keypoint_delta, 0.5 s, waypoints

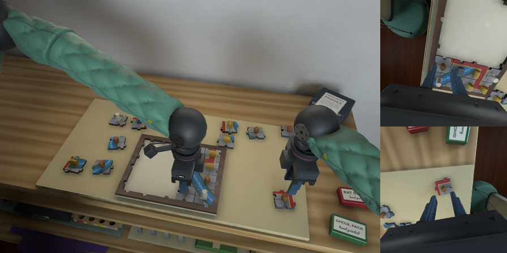R 269 636 440, 0 100 0, -6 0 -100, 34. L -1 660 454, 0 100 0, 20 0 98, 34. Camera 733, 1 70 71, 100 -2 0

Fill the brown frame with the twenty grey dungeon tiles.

R500500501 L432492586500500499498500499
